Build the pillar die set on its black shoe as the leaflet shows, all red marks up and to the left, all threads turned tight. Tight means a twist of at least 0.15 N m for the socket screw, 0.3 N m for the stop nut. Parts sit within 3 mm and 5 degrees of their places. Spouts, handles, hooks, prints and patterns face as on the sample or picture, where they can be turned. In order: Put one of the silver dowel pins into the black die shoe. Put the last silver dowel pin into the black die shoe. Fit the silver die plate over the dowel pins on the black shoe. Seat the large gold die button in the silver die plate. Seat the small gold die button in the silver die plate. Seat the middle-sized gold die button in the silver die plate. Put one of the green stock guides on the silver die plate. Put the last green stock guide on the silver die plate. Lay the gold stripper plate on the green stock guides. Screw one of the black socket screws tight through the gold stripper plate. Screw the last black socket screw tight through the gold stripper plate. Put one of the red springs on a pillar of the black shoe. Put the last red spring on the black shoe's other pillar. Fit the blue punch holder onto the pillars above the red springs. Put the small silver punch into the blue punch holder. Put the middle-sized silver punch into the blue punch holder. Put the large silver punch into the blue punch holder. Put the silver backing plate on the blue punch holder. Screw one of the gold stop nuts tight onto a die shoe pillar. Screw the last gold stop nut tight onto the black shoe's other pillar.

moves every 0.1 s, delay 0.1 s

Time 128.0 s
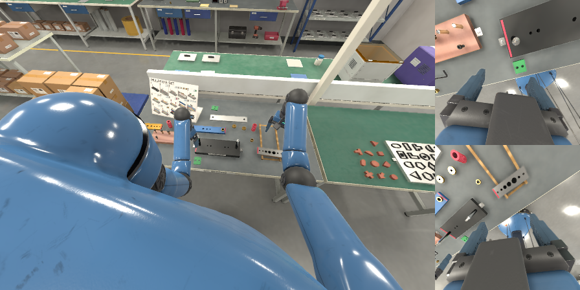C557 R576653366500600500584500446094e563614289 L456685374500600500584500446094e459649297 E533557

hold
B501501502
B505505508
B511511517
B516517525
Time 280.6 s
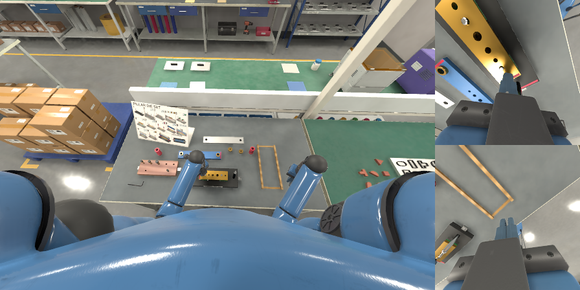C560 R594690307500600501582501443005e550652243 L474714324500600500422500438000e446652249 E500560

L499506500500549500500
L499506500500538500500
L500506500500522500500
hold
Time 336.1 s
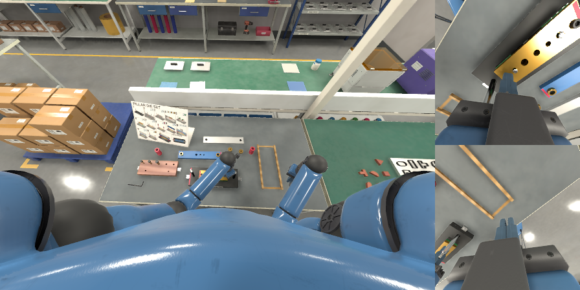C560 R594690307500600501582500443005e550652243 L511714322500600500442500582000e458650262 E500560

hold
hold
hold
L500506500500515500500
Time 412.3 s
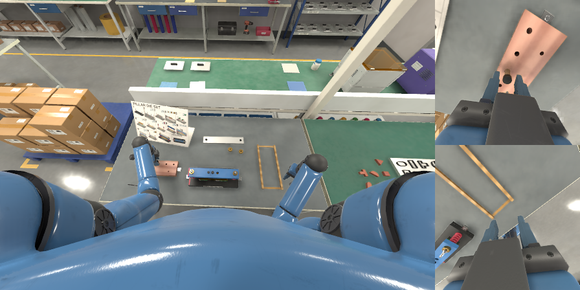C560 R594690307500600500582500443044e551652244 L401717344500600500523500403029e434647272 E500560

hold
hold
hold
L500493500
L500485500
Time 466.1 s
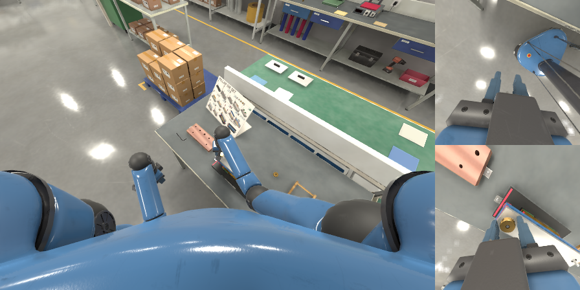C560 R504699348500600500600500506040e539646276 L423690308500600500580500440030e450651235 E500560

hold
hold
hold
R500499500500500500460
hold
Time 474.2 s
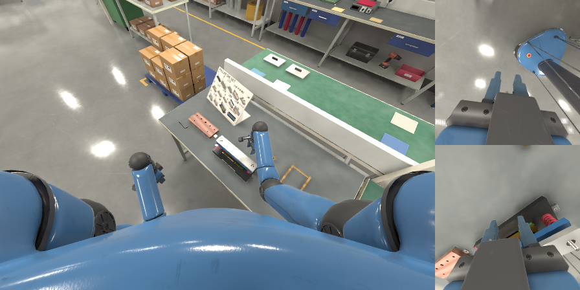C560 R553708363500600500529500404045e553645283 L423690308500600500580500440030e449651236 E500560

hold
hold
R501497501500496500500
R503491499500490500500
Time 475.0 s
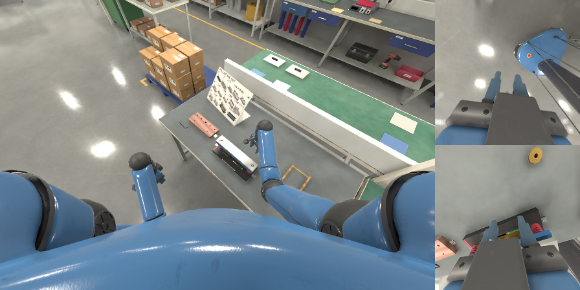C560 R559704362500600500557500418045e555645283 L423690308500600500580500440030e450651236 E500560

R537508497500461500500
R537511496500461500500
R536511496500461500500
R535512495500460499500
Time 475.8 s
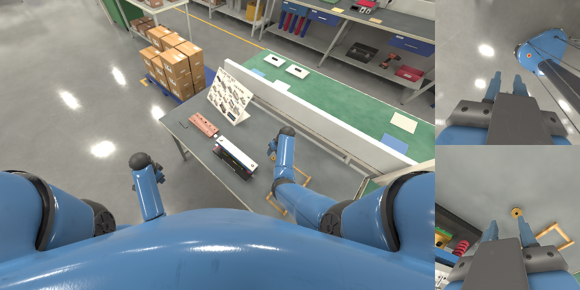C560 R590715358499600499598501521045e565644283 L423690308500600500580500440030e450651235 E500560

R513516499500477499500
R505510499501486500500
R501504499501494500500
R500501499
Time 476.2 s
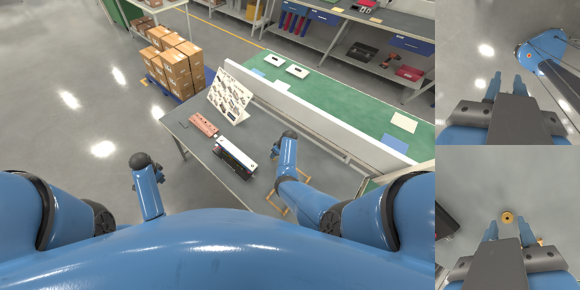C560 R595721358500600500587500550045e567642285 L423690308500600500580500440030e449651235 E500560

hold
hold
hold
hold
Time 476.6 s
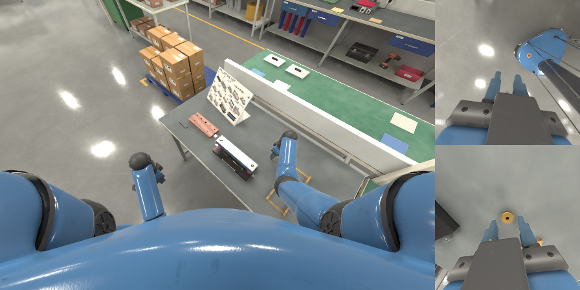C560 R595721358500600500586500550045e568642285 L423690308500600500580500440030e450651235 E500560

hold
hold
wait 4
R500505499
R500510498
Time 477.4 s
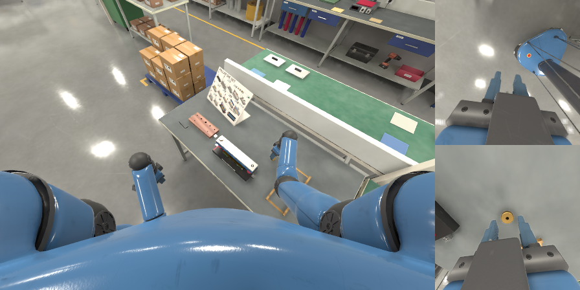C560 R595721358500600500587500550045e568642285 L423690308500600500580500440030e450651235 E500560

R500515498500499500500
R500518499
R500516499
R500512500
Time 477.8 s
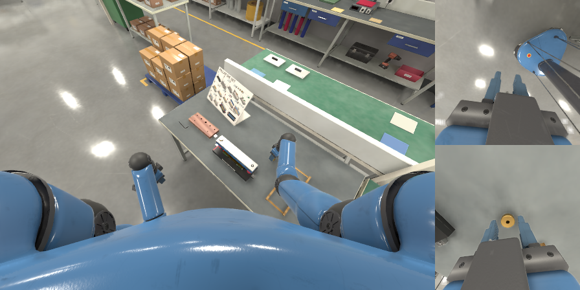C560 R595728357500600500586500551045e568641287 L423690308500600500580500440030e450651235 E500560

R500506500
hold
hold
R500500500500500500460
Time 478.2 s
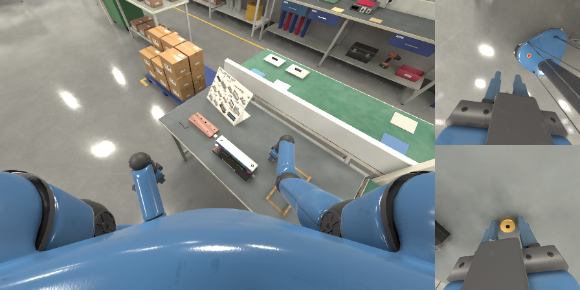C560 R595731357500600500586500551045e569641288 L423690308500600500580500440030e449651235 E500560

R500500500500500500460
R500500500500500500460
hold
hold
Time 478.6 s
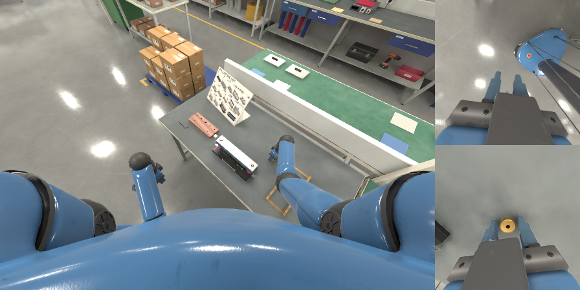C560 R595731357500600500586500551032e569641288 L423690308500600500580500440030e450651235 E500560

R500499500500500500468
hold
hold
R500493500
R500486500500498500500
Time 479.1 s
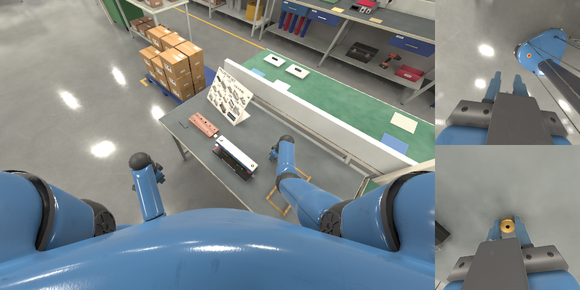C560 R595730357500600500586500551031e569641288 L423690308500600500580500440030e449651235 E500560

R499480499500488500500
R497474498500477500500
R492469496500468500500
R488466493500463500500
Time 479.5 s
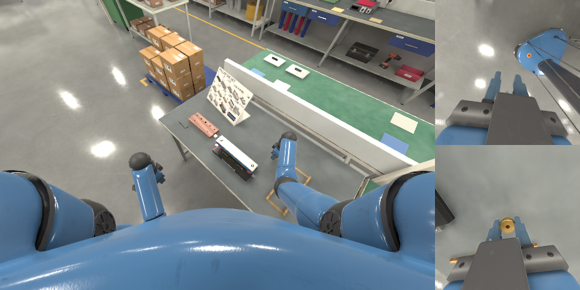C560 R594720356500600500571500570031e567643284 L423690308500600500580500440030e449651235 E500560

R483467490499461500500
R478469488499461500500
R474473486500460500500
R471476484500459501500
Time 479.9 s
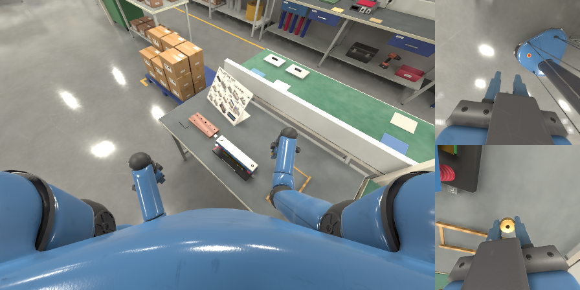C560 R586706352501600500519500598031e562647277 L423690308500600500580500440030e449651235 E500560

R469479483499459501500
R468481482499459500500
R467483482500460500500
R467485482500460501500
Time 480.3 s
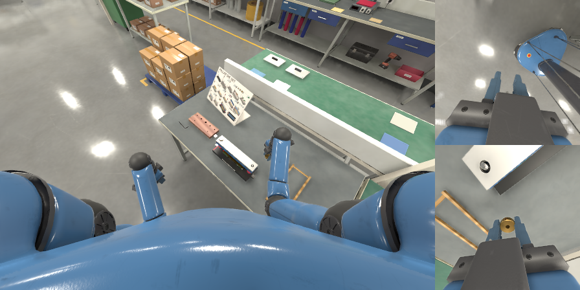C560 R572697344501600500458500591031e557649268 L423690308500600500580500440030e449651235 E500560

R467486481499459501500
R467488481499460500500
R469492483500464500500
R473496485500468501500
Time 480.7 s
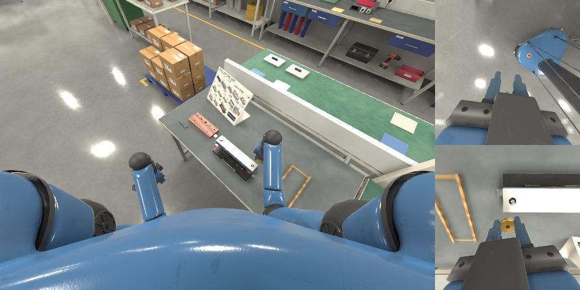C560 R557691336501600500413501550031e554651259 L423690308500600500580500440030e450651235 E500560

R482501490500477501500
R490505495500486501500
R496503498500494500500
hold
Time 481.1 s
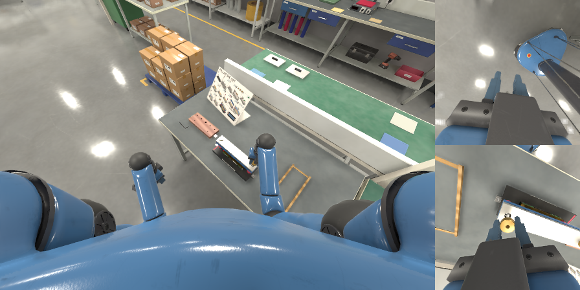C560 R550692332500600500402500521031e553652255 L423690308500600500580500440030e450651235 E500560

R500500500500500500500
hold
hold
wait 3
R500503500
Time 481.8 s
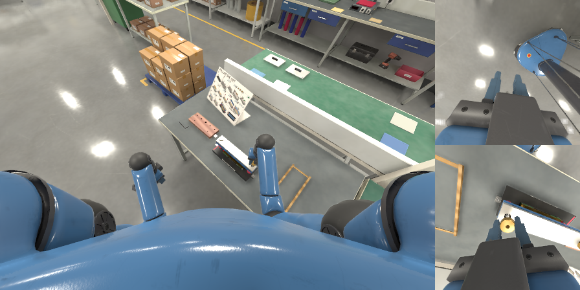C560 R550692332500600500402500521031e553652254 L423690308500600500580500440030e450651235 E500560

R500507500
R500507499
R500504499
R500503500
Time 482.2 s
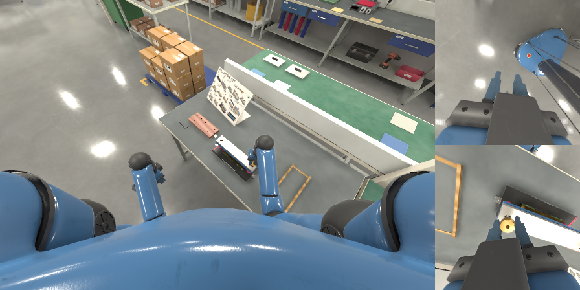C560 R550695332500600500402500521031e553652253 L423690308500600500580500440030e450651235 E500560

R500504500
R500503500
R500502500
R500501500
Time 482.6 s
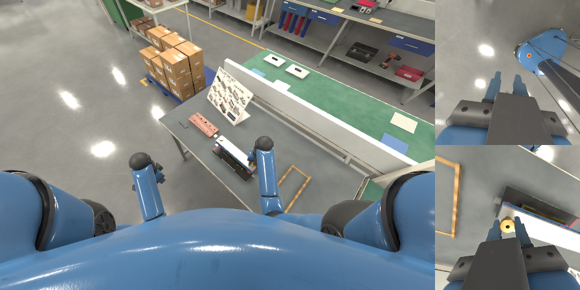C560 R550696332500600500402500521031e553652253 L423690308500600500580500440030e450651235 E500560

hold
hold
R500502500
R500504500
R500504500
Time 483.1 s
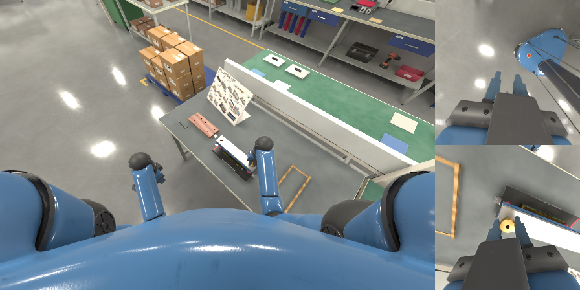C560 R550697332500600500402500521031e553652253 L423690308500600500580500440030e450651235 E500560

R500503499
R500502499
hold
hold
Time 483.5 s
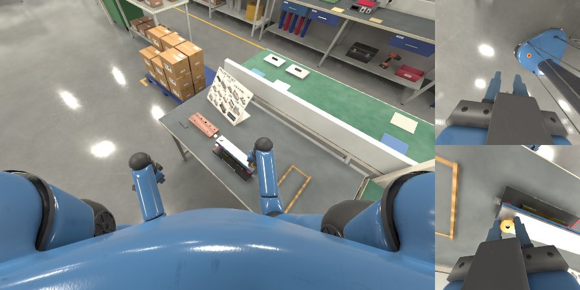C560 R550698332500600500402500521031e553652253 L423690308500600500580500440030e450651235 E500560

R500500499500515500500
R500500499500531500500
R500500499500544500500
R500500500500553500500
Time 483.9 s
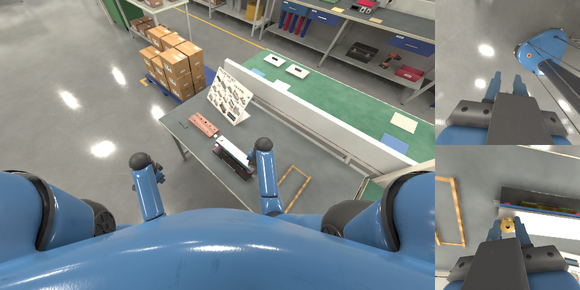C560 R550698332500600500414500550031e553652253 L423690308500600500580500440030e450651235 E500560

R500500500500556500500
R500500500500557500500
R500500500500557500500
R500500500500557500500
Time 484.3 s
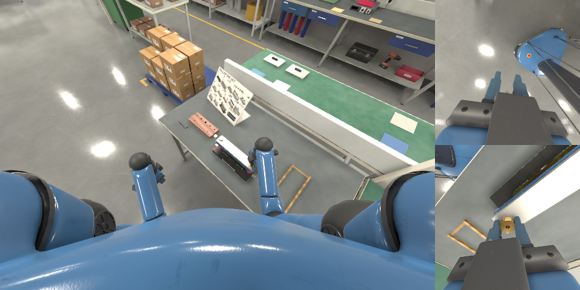C560 R550698332500600500481500598031e553652253 L423690308500600500580500440030e450651235 E500560

R500500500500558500500
R500500500500558500500
R500500500500557500500
R500500500500557500500
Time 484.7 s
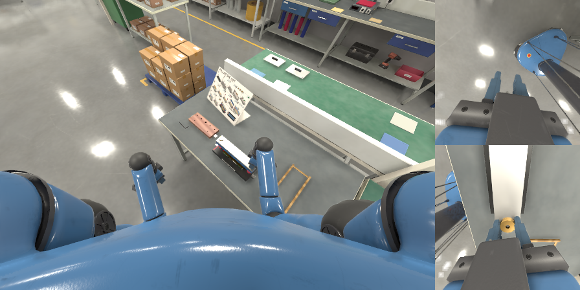C560 R550699332500600500564500577031e553652253 L423690308500600500580500440030e450651235 E500560

R500500500500558500500
R500500500500557500500
R501500500500557500500
R501500500500558500500
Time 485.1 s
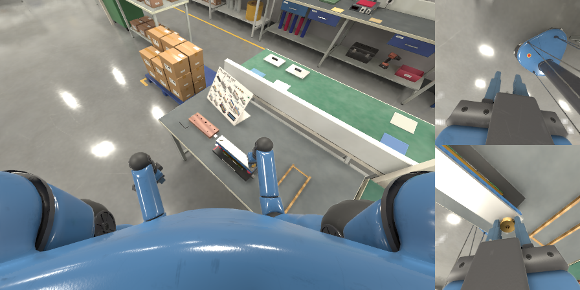C560 R550699332500600500599500490031e553652253 L423690308500600500580500440030e450651235 E500560

R501500500500558500500
R501500500500557500500
R501500500499557500500
R501500500499558500500
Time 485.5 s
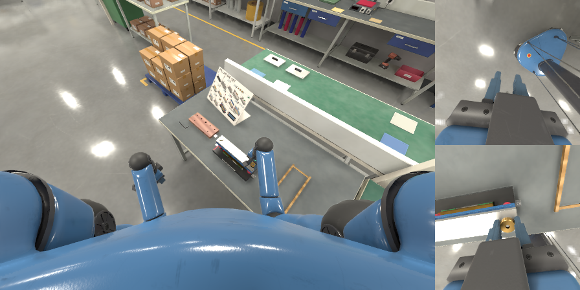C560 R550699332500600500556500417031e553652253 L423690308500600500580500440030e450651235 E500560

R501500500500558499500
R501500500500557499500
R501500500499557500500
R501500500499558500500
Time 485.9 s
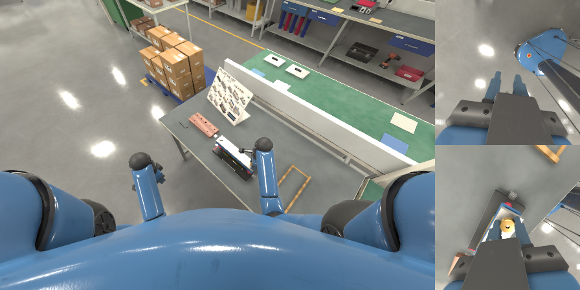C560 R550699332500600500482500402031e553652253 L423690308500600500580500440030e450651235 E500560

R501500499500558500500
R501500499499556500500
R501500499499547500500
R501500499500536500500
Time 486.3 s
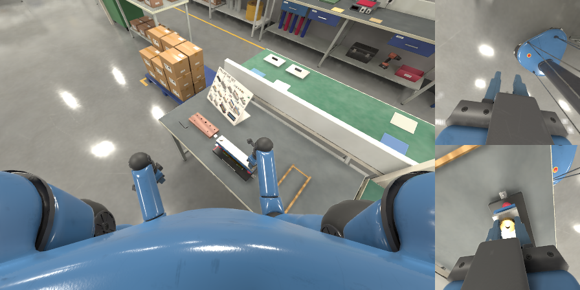C560 R550699332500600500414500449031e553652253 L423690308500600500580500440030e450651235 E500560

R501500499500521500500
hold
hold
hold
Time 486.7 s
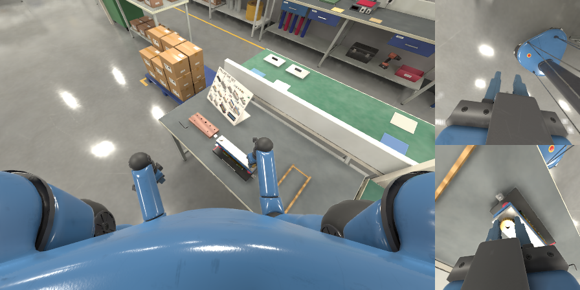C560 R550699332500600500404500473031e553652253 L423690308500600500580500440030e450651235 E500560

R500500499499500500510
hold
hold
R501500499500499500500
hold
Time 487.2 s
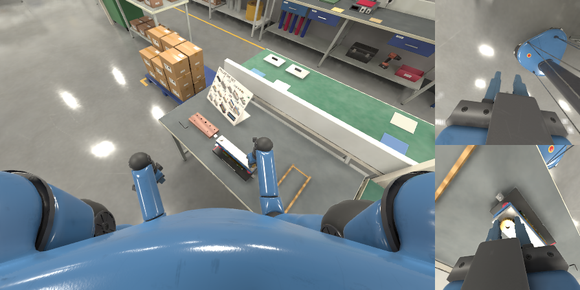C560 R550699332500600500404500473041e553652253 L423690308500600500580500440030e450651235 E500560

R500500500
R499500500500492500500
R500500501500478500500
R500499501500464500500
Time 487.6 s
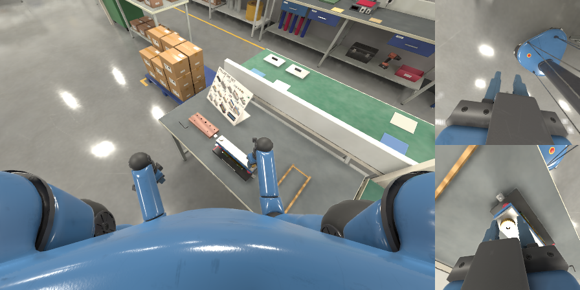C560 R550699332500600500405500468041e553652253 L423690308500600500580500440030e450651235 E500560

R500499500500452500500
R500500499500445500500
R500500499500443500500
R500500500500442500500
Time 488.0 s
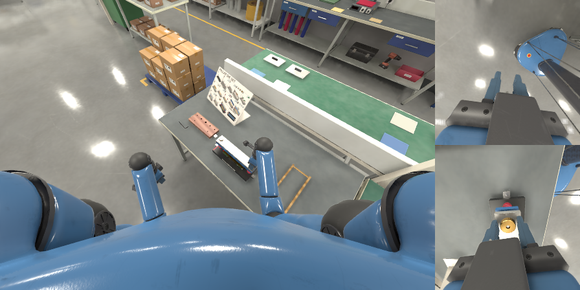C560 R550699332500600500447500415041e553652253 L423690308500600500580500440030e450651235 E500560

R500500500500442500500
R500500500500443500500
R500499500500443500500
R500499500499443500500
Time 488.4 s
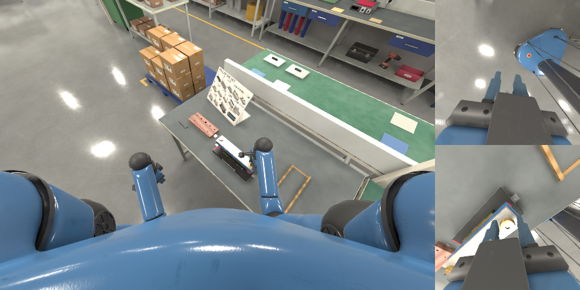C560 R550699332500600500532500405041e553652253 L423690308500600500580500440030e450651235 E500560

R500500500499443500500
R500500500500442501500
R500500500500442501500
R500500500500443500500
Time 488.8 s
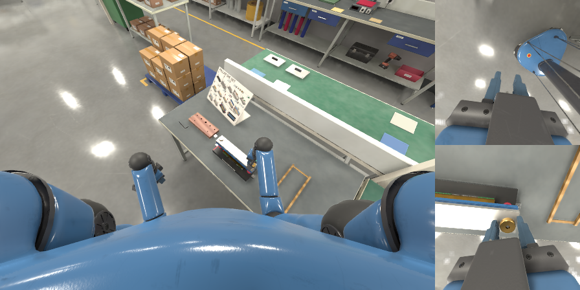C560 R550699332500600500593500464041e553652253 L423690308500600500580500440030e450651235 E500560

R500500500500443500500
R500500500500442500500
R500499500500442500500
R500499500500443500500
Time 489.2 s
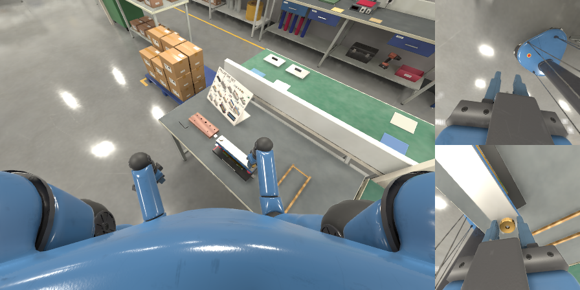C560 R550699332500600500581500558041e553652253 L423690308500600500580500440030e450651235 E500560

R500500500500443500500
R500500499500443500500
R500500499500443500500
R500500500500442500500
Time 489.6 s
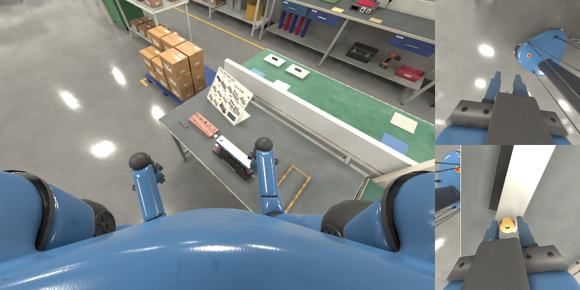C560 R550699332500600500508500600041e553652253 L423690308500600500580500440030e450651235 E500560

R500500500500442500500
R500499500500443500500
R500499500500443501500
R500500500500448501500
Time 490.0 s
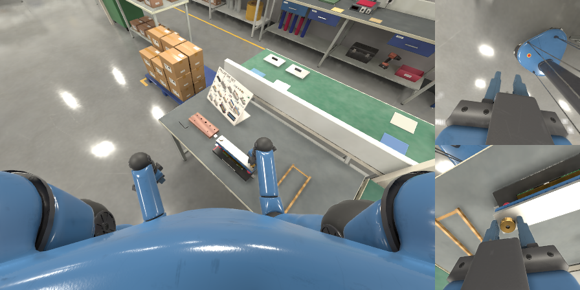C560 R550699332500600500428500569041e553652253 L423690308500600500580500440030e450651235 E500560

R500500500500457500500
R500500500500471500500
hold
R500500500500498500500
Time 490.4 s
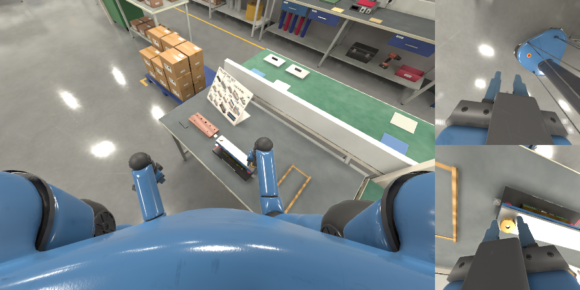C560 R550699332500600500403500523041e553652253 L423690308500600500580500440030e450651235 E500560

hold
hold
R500499499500500500460
hold
R500500500
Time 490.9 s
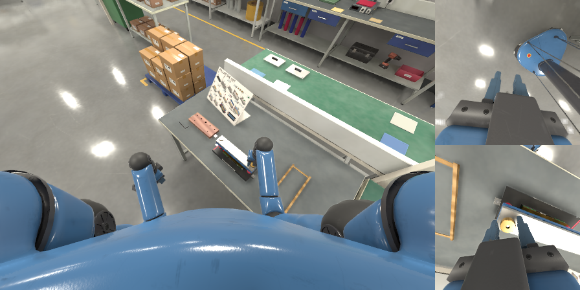C560 R550699332500600500402500521041e553652253 L423690308500600500580500440030e450651235 E500560

hold
hold
hold
R500500500500508500500
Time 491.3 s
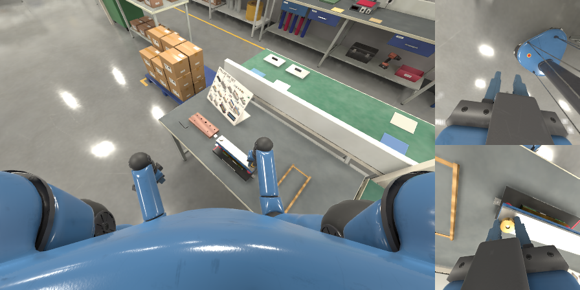C560 R550699332500600499402500521031e553652253 L423690308500600500580500440030e450651235 E500560

R500500500500522500500
R500500500500536500500
R501500500500548500500
R501500500500555499500
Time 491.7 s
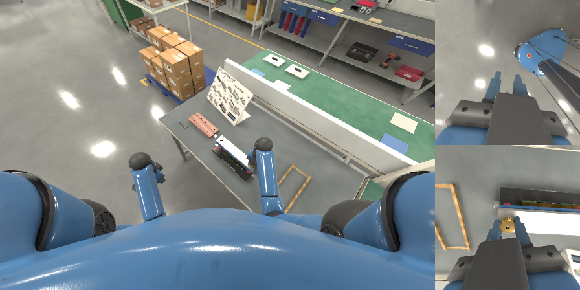C560 R550699332500600500425500566031e553652253 L423690308500600500580500440030e450651235 E500560

R501500500500558499500
R500500500500558500500
R500500500500557499500
R501500500500557499500
